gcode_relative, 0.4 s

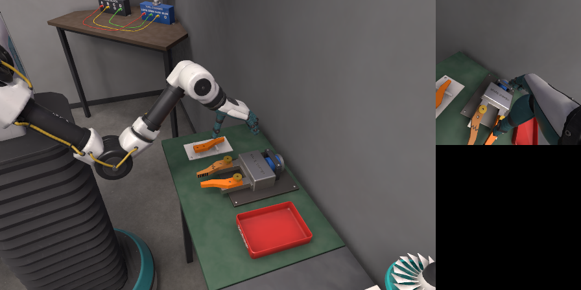R 562 -288 202, 3 2 -100, 99 -16 3, 96, tips 15 -12 123, 21 106 124, 4 106 125, -13 107 122, -28 104 102. Base. Camera 180 -894 751, 37 67 -65, 88 -47 1

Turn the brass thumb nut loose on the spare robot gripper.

G91 G1 X-3.9 Y15.5 Z-12.6 A-0.8 B1.8 C-0.3 S96.0
